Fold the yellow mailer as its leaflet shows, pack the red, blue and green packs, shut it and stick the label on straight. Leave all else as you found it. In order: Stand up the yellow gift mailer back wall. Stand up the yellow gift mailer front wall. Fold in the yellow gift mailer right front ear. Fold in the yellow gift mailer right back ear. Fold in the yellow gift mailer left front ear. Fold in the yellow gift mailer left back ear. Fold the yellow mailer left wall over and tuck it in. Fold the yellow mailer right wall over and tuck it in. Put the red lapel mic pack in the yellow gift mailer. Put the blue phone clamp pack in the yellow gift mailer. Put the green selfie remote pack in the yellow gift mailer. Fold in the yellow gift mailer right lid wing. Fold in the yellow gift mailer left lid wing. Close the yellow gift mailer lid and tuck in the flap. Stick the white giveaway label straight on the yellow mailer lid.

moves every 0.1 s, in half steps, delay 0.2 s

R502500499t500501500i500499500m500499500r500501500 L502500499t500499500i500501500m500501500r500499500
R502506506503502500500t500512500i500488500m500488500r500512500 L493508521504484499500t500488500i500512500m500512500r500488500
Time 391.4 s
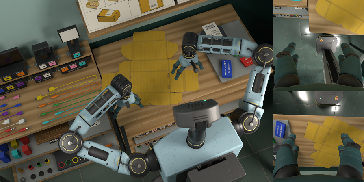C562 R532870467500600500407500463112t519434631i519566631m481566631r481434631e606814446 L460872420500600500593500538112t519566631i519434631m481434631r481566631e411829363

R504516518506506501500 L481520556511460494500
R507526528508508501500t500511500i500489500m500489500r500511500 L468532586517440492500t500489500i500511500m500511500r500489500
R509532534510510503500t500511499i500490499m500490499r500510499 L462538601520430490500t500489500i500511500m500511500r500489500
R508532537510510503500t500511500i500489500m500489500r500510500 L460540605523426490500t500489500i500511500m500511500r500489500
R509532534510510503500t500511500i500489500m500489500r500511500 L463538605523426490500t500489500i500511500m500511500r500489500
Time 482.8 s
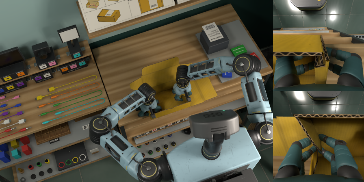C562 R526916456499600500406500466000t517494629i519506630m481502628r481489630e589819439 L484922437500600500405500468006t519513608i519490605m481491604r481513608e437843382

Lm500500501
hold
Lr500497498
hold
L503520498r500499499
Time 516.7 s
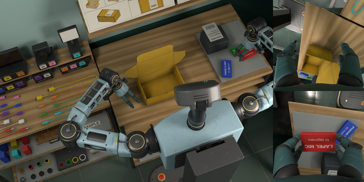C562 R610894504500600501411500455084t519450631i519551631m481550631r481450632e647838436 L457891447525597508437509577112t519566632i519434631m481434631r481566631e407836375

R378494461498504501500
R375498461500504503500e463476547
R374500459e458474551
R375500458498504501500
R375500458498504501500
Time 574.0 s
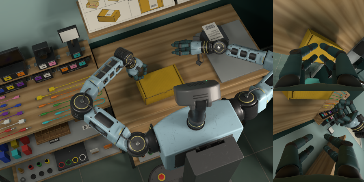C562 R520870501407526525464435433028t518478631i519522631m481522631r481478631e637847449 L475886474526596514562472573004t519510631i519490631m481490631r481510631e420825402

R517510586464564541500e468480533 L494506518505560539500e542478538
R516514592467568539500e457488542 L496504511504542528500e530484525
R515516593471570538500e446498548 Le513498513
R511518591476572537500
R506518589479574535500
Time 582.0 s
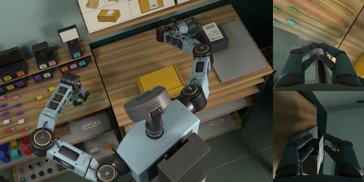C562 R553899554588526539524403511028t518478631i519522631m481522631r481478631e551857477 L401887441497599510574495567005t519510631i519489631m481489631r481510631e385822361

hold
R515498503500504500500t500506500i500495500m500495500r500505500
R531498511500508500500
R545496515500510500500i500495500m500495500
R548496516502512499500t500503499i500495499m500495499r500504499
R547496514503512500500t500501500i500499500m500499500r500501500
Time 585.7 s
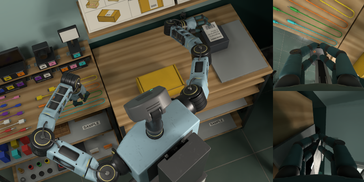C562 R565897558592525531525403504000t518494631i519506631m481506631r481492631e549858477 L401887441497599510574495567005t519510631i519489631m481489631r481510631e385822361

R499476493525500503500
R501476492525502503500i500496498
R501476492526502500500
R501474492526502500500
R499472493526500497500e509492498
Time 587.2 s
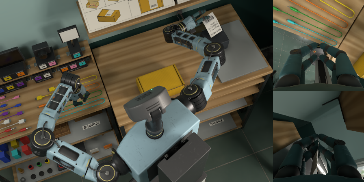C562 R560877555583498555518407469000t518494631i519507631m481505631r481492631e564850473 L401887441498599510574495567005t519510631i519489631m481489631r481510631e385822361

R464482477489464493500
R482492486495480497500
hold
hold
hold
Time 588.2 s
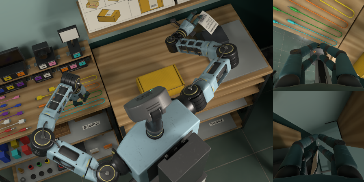C562 R550873551560500580519403485000t518493631i519506631m481505631r481492631e576844467 L401887441497599510574495567005t519510631i519489631m481489631r481510631e385822362

R475498497500498500500 B499496494
R465498497500496500500 B499494492
R453498496500494500500 B499492489
R445500498500494500500 B498491487
R436498497500492500500 B498490485
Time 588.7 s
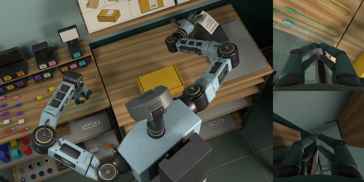C562 R550872551561500579519403485000t518493630i519507630m481505631r481492631e577846468 L404887444498599510575495566005t519510631i519489631m481489631r481510631e386822364

R428498496500492500500 B497489484
R419496495500492500500 B497488482
R412498495500490500500e447514529 B497487480
R407498495500490500500 B497487479
R402498495502490499500 B497486478
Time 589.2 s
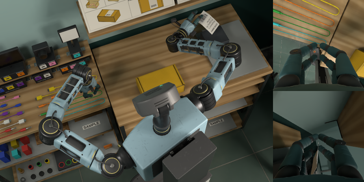C562 R551872551561500579519403485000t518493630i519507630m481505631r481492631e581849471 L415887452498599510579495561005t519510631i519489631m481489631r481510631e391822373

R397498495502488499500 B496485477
R394498494500488500500 B496484476
R391498494500488500500 B496484476
R388496494501488502500 B496483475
R387498495500488500500i500496499e425510524 B496483475
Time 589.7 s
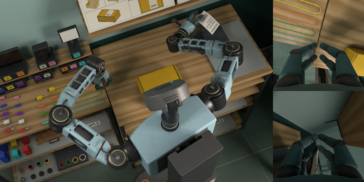C562 R551873551561500579519403485000t518493630i519507630m481505631r481492631e584853474 L430887463499599510584495555005t519510631i519489631m481489631r481510631e400822386

R388498494500486500500 B496484475
R391498494500486500500 B497484476
R393498493500488500500 B497484476
R395498493500488500500 B496485477
R399498495500490500500 B496486478
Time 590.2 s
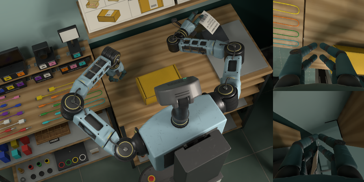C562 R552872551561500579519403485000t518493630i519506631m481505631r481492631e586856477 L447887473500599510588495547005t519510631i519489631m481489631r481510631e410822399

R405496493500490500500e426504510 B497486479
R411496494500490500500e432502508 B497487481
R418500496500490500500e438500505 B497488482
R426498497500490500500 B498489484
R433498496500492500500 B498491486
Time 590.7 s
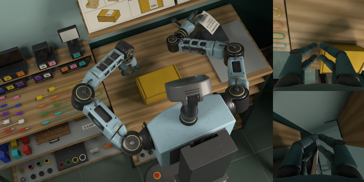C562 R551873551562500579519403485000t518493630i519506631m481505631r481492631e586857476 L462887480501599510591495540005t519510631i519489631m481489631r481510631e420822409

R442498497500492500500 B498492488
R451498496 B498493490
R462498494 B499495492
R475498497500496500500 B499497494
R483498498 B500498496
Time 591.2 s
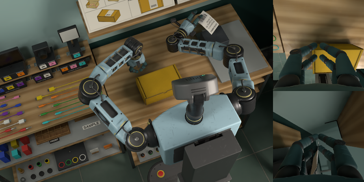C562 R550872551561500579519403485000t518493630i519506631m481505631r481492631e585858475 L472887484501599510593495536005t519510631i519489631m481489631r481510631e427822415

R490498497
hold
hold
hold
hold
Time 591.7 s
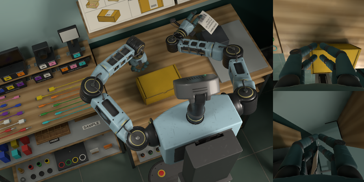C562 R550873551561500580519403486000t518493630i519506631m481505631r481492631e585858475 L473887485502599510594495535005t519510631i519489631m481489631r481510631e429822417

R482466506506482501500
R462434517508464501500
R445418520507446502500
R441426519501438502500
R442448510496432501500i500497498e567466501
R447468501493430501500
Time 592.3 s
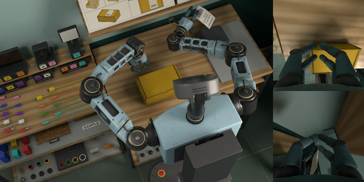C562 R544864554546498589522403486000t518493630i519506631m481505631r481492631e589855475 L473887485502599510594495535005t519510631i519489631m481489631r481510631e429822417

R450486486490430500500
R452496474488430501500
R455504459488430501500
R456508448488428501500e580486473
R460510433491428502500e579486468
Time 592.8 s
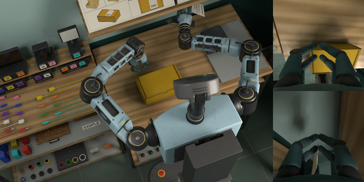C562 R531858554498503600526403504000t518493630i519507630m481505631r481492631e605850474 L473887485502599510594495535005t519510631i519489631m481489631r481510631e429822417

R463508420494428502500e578486464
R466508405495428504500e573492460
R468506398498430504500e567492460
R472506390500432503500e557500460
R475508387502434503500e550508460
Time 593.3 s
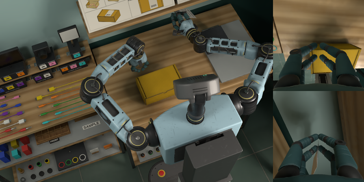C562 R521859539448509585520405522000t518493630i519507630m481505631r481492631e622847467 L473887485502599510594495535005t519510631i519489631m481489631r481510631e429822417

R480508384504436502500
R482510384504438502500i500496499
R487512383504440502500
R488516385506442501500
R492522384506444501500
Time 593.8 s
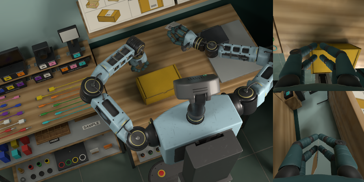C562 R515861514414506551510404528000t518493630i519507630m481505631r481492631e633849458 L474887485502599510594495535005t519510631i519489631m481489631r481510631e429822417

R494526385506446501500
R495530387506446501500
R495534390506446501500
R496542391506448501500
R494552393504448499500
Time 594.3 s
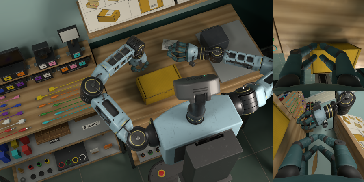C562 R513866489401505512499403526000t518493630i519506631m481505631r481492631e637859451 L474887485502599510594495535005t519510631i519489631m481489631r481510631e429822417

R491560398506450498500
R491562408505454496500
R492546435505468496500
R497524467502482496500
R499506488
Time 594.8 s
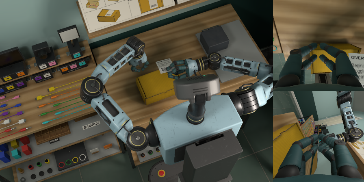C562 R511877466403505475489403520000t518493630i519506631m481505631r481492631e635866450 L474887485501599510594495535005t519510631i519489631m481489631r481510631e429822417

hold
hold
hold
hold
R500500497
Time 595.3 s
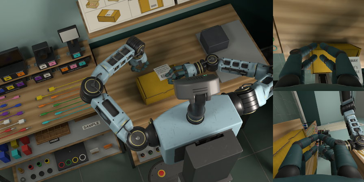C562 R511880462406507468486403518000t518493630i519506631m481505631r481492631e633867451 L474887485501599510594495535005t519510631i519489631m481489631r481510631e429822417

hold
R502500499
hold
hold
hold
R498516497489502499500e493518495
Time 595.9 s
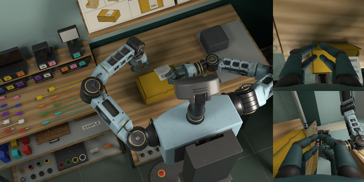C562 R511880462406507468486403518000t518493630i519506631m481505631r481492631e633867451 L473887485501599510594495535005t519510631i519489631m481489631r481510631e429822417

R496530498478502497500
R496534498469502494500
R498524501470502491500 L503498498
R498516501469500489500i500497498 L522498498498500501500
R497510502470500488500 L543496499497500502500
R498506504469500489500 L560496501
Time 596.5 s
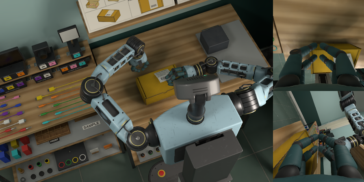C562 R510885462405505468484407533000t518493630i519506631m481505631r481492631e632870450 L474887485501599510594495535005t519510631i519489631m481489631r481510631e429822417

R499504506470500488500 L567494504498500504500
R498504504470500488500 L567496501498500504500
R497502502470500488500 L564496501497500505500
R497502502470500488500 L560506501
R497502505469500489500 L555516502
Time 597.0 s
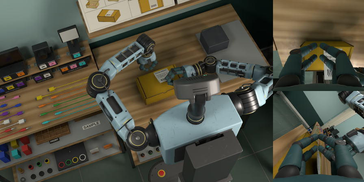C562 R510887463406506467476419554000t518493630i519507630m481505631r481492631e631869452 L485886486499600508594498535005t519510631i519489631m481489631r481510631e436821423

R497504505469500489500 L552528502
R497504505471500489500 L545534503
R497502502480500490500 L531528501
hold
hold
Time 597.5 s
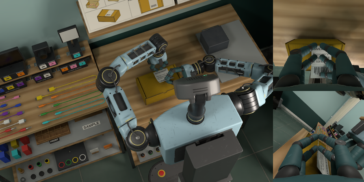C562 R509887464406506465470434569000t518493630i519507630m481505631r481492631e629869453 L497890486497600507594500535005t519510631i519489631m481489631r481510631e446823429

hold
hold
R500500497i500496499
hold
hold
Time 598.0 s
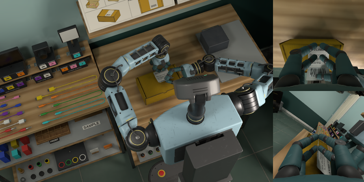C562 R509888465407506465468440574000t518493630i519507630m481505631r481492631e629868454 L499892487498600507594500535005t519510631i519489631m481489631r481510631e447824430

L498498497
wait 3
L499512498
L499522498
L500528500
L500526500500500500500
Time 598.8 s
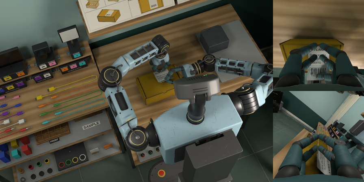C562 R509888465407506465468440574000t518493630i519506631m481505631r481492631e629868454 L499893487498600507594500535005t519510631i519489631m481489631r481510631e447824430

L499522498
L499518498
L499516498
L499516498
L499518498
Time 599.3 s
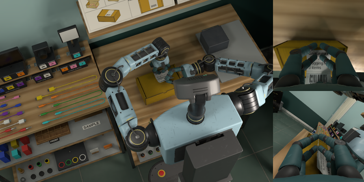C562 R509888465407506465468440574000t518493630i519506631m481505631r481492631e629868454 L499898487497600507594500535005t519510631i519489631m481489631r481510631e447826431

Lm500501501r500500501
hold
hold
Rt500501500i500498499m500497499r500503499
Rt500496500i500504499m500502499r500499499
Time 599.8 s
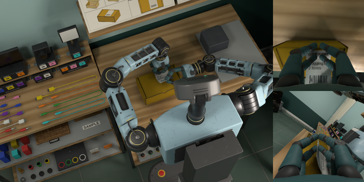C562 R509888465407506465468440574000t518493630i519506631m481505631r481492631e629868454 L499899487498600506594500535005t519510631i519489631m481489630r481510630e448827431

Rt500491500i500510500m500508500r500494500 Lr500500502
Rt500490500i500511500m500510500r500492500 Lm500501502
Ri500508501r500492501
Rr500493501 L498516497
Rr500494501 Lr500501501
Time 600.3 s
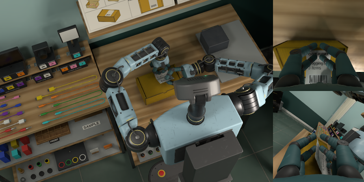C562 R509888465407506465468440574012t518486630i519514630m481511631r481489630e629868454 L499898487498600506594500535005t519510631i519489631m481489631r481510631e448827431

Rr500494501 Lm500501501
Rt500501500i500499500
hold
hold
R503500490
